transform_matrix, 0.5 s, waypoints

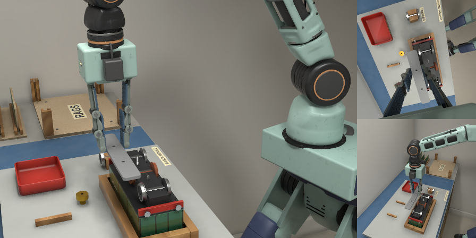R 529 -80 181, -1 0 -100, -97 26 1, 32. Base. Camera 938 696 568, -55 -75 -37, -81 59 0
matrix: -0.255 -0.967 -0.014 0.529 -0.967 0.255 0.004 -0.080 -0.001 0.014 -1.000 0.181; gripper: 0.032
base: 0.000 0.000 0.000

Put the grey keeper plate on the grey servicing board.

matrix: -0.256 -0.967 -0.007 0.641 -0.967 0.256 0.004 -0.090 -0.002 0.008 -1.000 0.149; gripper: 0.026
